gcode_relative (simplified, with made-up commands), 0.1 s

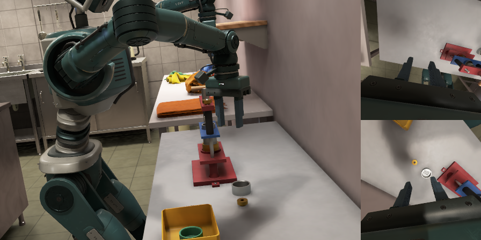R 430 -242 225, -1 0 -100, -76 65 0, 46. L 434 295 369, 0 0 -100, 0 -100 0, 38. Base. Camera 320 -1334 496, -2 97 -22, 99 -1 -11

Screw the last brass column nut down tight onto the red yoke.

T1 G91 G1 X1.3 Y-5.1 Z-13.1 A0.0 B0.0 C11.6 S46.4
